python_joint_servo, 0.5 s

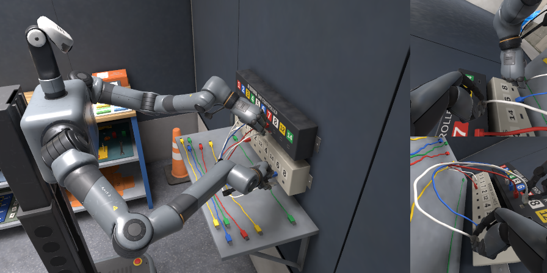R joints 29 57 -33 98 71 -33 -47, 693 -235 124, 59 -2 -81, 36 90 25, 2, tips 16 34 123, 25 60 125, 6 44 63, -13 42 56. L joints 63 12 -43 82 30 -58 -11, 698 -137 290, 59 1 -81, -34 91 -23, 1, tips 14 -34 123, 25 -59 125, 6 -45 63, -14 -42 56. Torso joints 707. Base. Camera 275 -961 870, 21 81 -55, 96 -28 -4
right.servo_j([0.510, 0.989, -0.570, 1.709, 1.232, -0.568, -0.819])
right.gripper.move(0.002)
right.move_thumb(0.016, 0.034, 0.123)
right.move_index(0.025, 0.060, 0.125)
right.move_middle(0.006, 0.044, 0.063)
right.move_ring(-0.013, 0.042, 0.056)
left.servo_j([1.101, 0.214, -0.747, 1.435, 0.524, -1.017, -0.188])
left.gripper.move(0.001)
left.move_thumb(0.014, -0.034, 0.123)
left.move_index(0.025, -0.059, 0.125)
left.move_middle(0.006, -0.045, 0.063)
left.move_ring(-0.014, -0.042, 0.056)
torso.move(0.707)
base.move(0.000, 0.000, 0.000)

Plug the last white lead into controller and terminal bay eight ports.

right.servo_j([0.540, 0.971, -0.577, 1.670, 1.248, -0.574, -0.839])
right.gripper.move(0.000)
right.move_thumb(0.019, 0.047, 0.119)
right.move_index(0.024, 0.046, 0.119)
right.move_middle(0.006, 0.045, 0.063)
left.servo_j([1.127, 0.236, -0.775, 1.392, 0.559, -0.965, -0.181])
left.gripper.move(0.000)
left.move_thumb(0.018, -0.048, 0.119)
left.move_index(0.024, -0.044, 0.119)
left.move_ring(-0.013, -0.043, 0.056)
torso.move(0.705)
